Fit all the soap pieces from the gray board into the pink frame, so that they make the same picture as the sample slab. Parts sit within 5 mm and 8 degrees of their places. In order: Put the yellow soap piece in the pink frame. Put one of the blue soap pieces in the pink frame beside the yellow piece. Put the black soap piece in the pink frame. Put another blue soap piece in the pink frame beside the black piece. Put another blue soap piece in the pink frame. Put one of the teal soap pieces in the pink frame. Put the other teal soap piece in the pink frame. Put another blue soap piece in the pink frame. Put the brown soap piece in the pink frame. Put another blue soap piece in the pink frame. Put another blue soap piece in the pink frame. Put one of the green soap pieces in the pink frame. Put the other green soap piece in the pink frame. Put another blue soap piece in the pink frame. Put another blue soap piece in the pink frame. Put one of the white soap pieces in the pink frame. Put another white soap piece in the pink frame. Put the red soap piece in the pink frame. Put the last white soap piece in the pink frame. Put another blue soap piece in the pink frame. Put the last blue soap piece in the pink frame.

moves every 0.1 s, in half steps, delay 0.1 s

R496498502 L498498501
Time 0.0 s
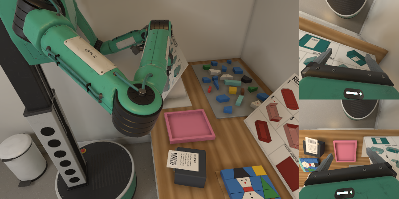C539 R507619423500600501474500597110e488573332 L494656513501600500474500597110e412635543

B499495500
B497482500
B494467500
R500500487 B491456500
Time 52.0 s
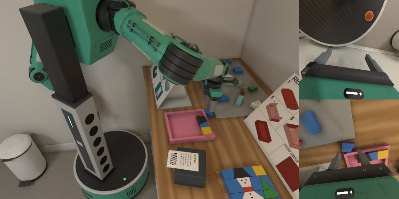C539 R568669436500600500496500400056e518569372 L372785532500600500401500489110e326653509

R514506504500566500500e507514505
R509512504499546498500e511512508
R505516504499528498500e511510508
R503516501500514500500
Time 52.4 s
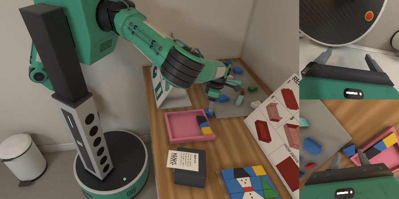C539 R571672437500600500452500412056e520573373 L372785532500600500401500489110e326652509

R500514500500506500500
R498508501
hold
hold
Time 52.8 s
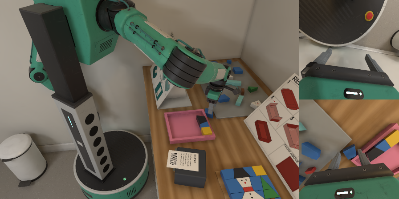C539 R572674437500600500449500414056e521574374 L372785533500600500401500489110e326652509

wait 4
R499500503
hold
hold
hold
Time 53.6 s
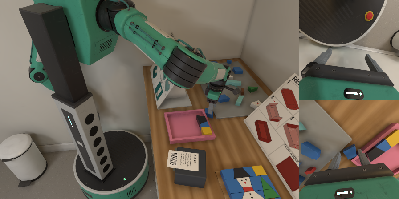C539 R572674437500600500449500414056e521574374 L372785532500600500401500489110e326652509

R498508501500502500500
R498516501
R498518501
R497516499
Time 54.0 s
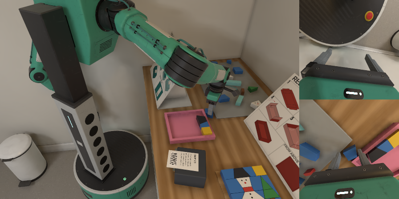C539 R572677437500600500449500414056e523574375 L372785532500600500401500489110e326652509

hold
hold
R498498501
hold
hold
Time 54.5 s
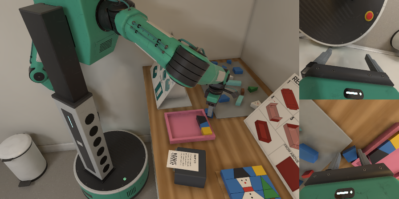C539 R572678437500600500449500414056e523574375 L372785532500600500401500489110e326652509

R498498501500500500484
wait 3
R498498501500500500494
hold
hold
R498460501e480500488
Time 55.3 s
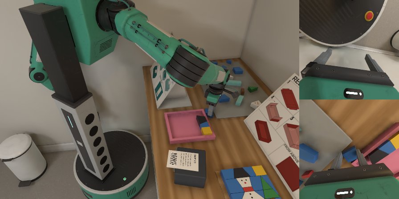C539 R572678437500600500449500414045e523574375 L372785532500600500401500489110e326652509

R498426501e464498478
R492442498500498500500
R484476495500492500500
R469486494500480500500
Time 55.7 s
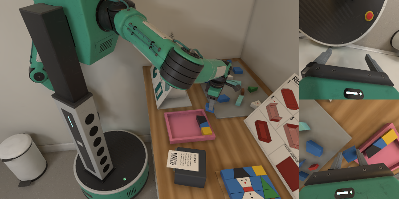C539 R571668437500600500449500414045e518573372 L372785532500600500401500489110e326652509

R453482489500472500500
R448488487500470500500
R451500488500474500500e467490484
R467510493500482500500
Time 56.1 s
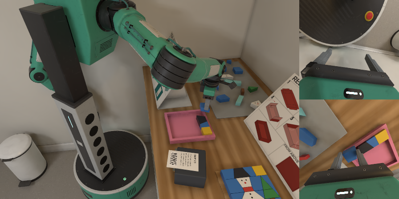C539 R561666435500600500468500405045e510570368 L372785532500600500401500489110e326652509

R482512496500490500500
R493508499
R498502501500498500500
hold
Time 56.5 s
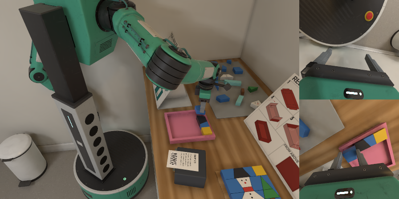C539 R558669433500600500474500403045e509569368 L372785532500600500401500489110e326653509

hold
hold
R496500502
R496504502
R498506501
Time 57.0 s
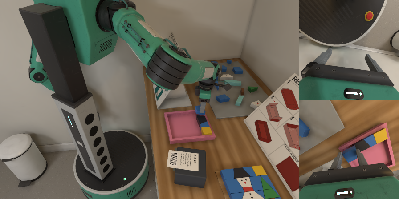C539 R558669434500600500475500403045e509570368 L372785532500600500401500489110e326653509

R498508501
R499514503
R499520503
R499518503
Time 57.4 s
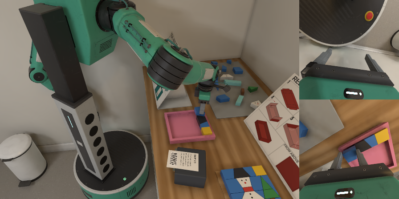C539 R558672434500600500475500403045e511570369 L372785532500600500401500489110e326653509

R501514502
R501508502e504508503
hold
hold
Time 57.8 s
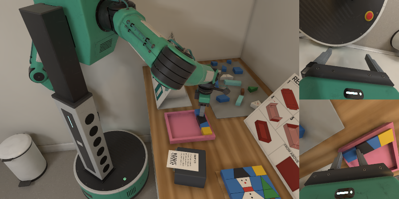C539 R558675434500600500475500403045e512571369 L372785533500600500401500489110e326652509

R499498503
hold
hold
R498498501
hold
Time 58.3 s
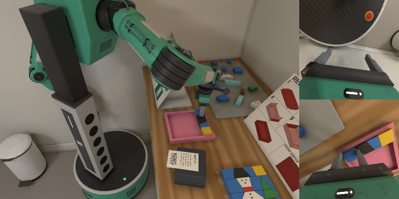C539 R558675434500600500475500403045e512571369 L372785532500600500401500489110e326652509

hold
R498498501500500500510
R498498501500500500506
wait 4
R498486501500500500507
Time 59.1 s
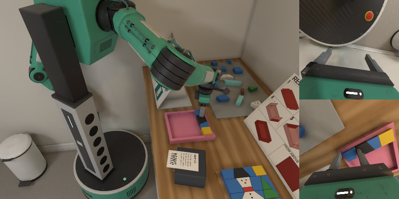C539 R558675434500600500475500403051e512571369 L372785532500600500401500489110e326652509

R499474503
R504470507500496500500
R512476514500492500500
R531486533500482500500e536504517
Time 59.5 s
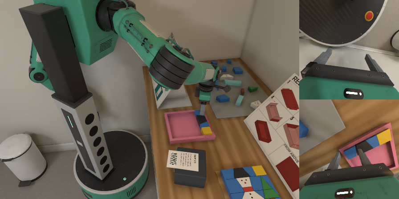C539 R559670435500600500477500403058e512570369 L372785532500600500401500489110e326652509

R550494553500470500500e566508535
R572498573498460501500e594506554
R589498587500452500500e611494573
R595496594500446500500e617480589
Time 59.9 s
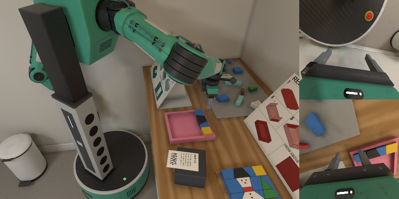C539 R572669447499600500501500400058e531570380 L372785532500600500401500489110e326652509

R593496595500444500500
R589498595500446500500
R590496597502446499500
R588496598501446497500
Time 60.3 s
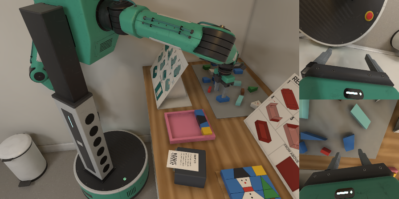C539 R592669468499600500541500409058e553566403 L372785533500600500401500489110e326652509

R586498599501446497500
R582498599500444500500
R579496603500444500500
R579496606502444499500
